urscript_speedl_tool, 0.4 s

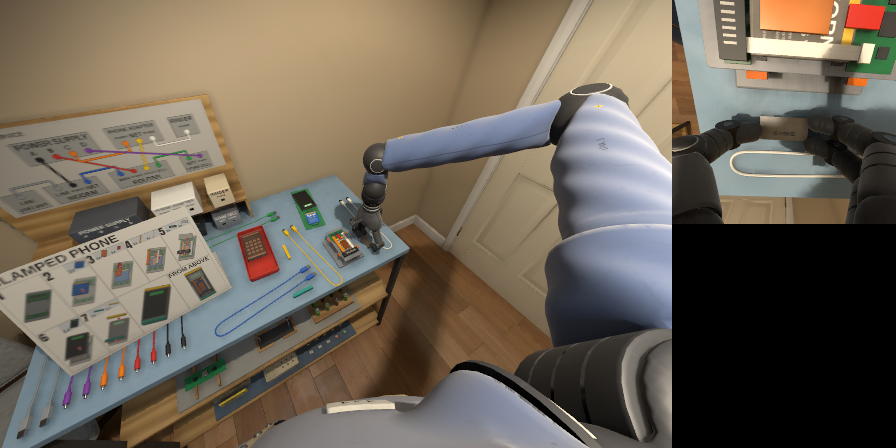R 119 685 581, 0 100 2, -50 -2 87, 49, tips 0 -36 161, 15 35 162, -15 35 163. Base. Head -15 45. Camera 695, 0 71 70, 100 0 0

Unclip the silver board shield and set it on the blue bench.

speedl(in_tool([0.000, 0.001, -0.011, 0.00, 0.00, 0.00]), a=5)
rq_move(164)
set_thumb([0.000, -0.015, 0.010])
set_index([0.000, 0.014, 0.010])
set_middle([0.000, 0.016, 0.011])
set_base([0.000, 0.000, 0.000])
set_head([0.00, 0.00])
